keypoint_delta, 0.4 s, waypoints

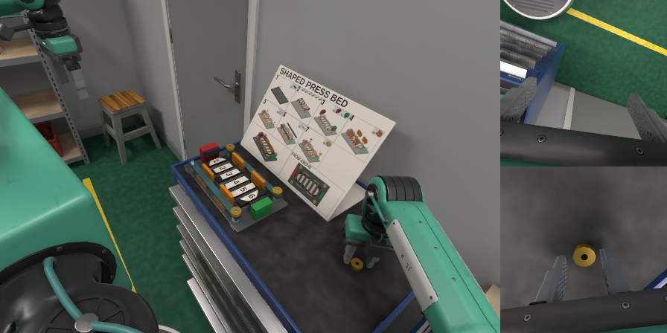R 275 563 353, -1 100 -1, 99 1 -17, 40. L -427 318 664, 0 100 0, -73 0 69, 110. Base. Camera 593, 3 64 76, 100 -5 0

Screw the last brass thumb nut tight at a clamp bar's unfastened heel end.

R501516500499500500499500500 L500500500 B500500500
